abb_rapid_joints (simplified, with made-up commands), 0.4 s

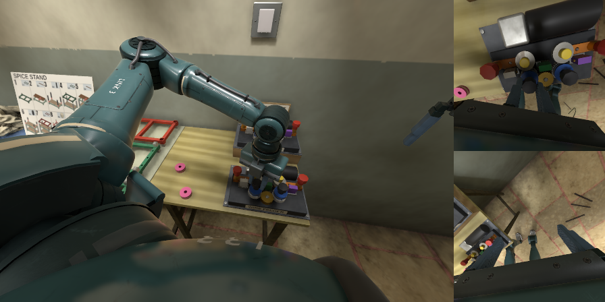R joints 105 31 -88 71 -81 104 -138, 546 -194 263, 0 0 -100, 0 -100 0, 110. L joints 106 38 -111 122 95 -74 82, 363 125 95, 0 0 -100, 2 -100 0, 28. Torso joints 347. Base. Camera 96 48 479, 59 42 -69, 58 -81 0
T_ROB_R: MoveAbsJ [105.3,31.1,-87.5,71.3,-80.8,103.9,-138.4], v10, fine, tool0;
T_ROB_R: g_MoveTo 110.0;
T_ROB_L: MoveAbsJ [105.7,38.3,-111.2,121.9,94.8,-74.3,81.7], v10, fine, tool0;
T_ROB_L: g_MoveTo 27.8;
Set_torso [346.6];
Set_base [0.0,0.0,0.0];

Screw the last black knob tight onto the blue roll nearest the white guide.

T_ROB_L: MoveAbsJ [105.0,38.5,-110.6,121.8,94.5,-74.6,28.7], v10, fine, tool0;
T_ROB_L: g_MoveTo 21.8;
